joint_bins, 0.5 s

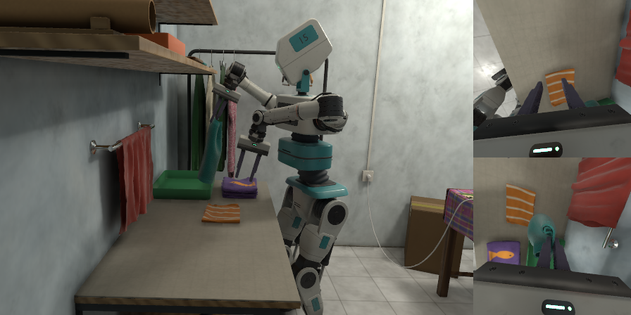R joints 127 25 -96 101 -80 95 2, 475 -102 1160, 38 -13 -91, 87 -29 41, 8. L joints 111 53 -114 123 -89 63 136, 422 164 955, 19 -19 -96, 90 -37 25, 50. Torso joints 373. Base. Camera 997 1556 1349, -35 -91 -20, -93 36 3

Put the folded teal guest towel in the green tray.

128 137 126 135 128 128 143 11 128 128 128 128 128 128 128 99 128 128 128 128
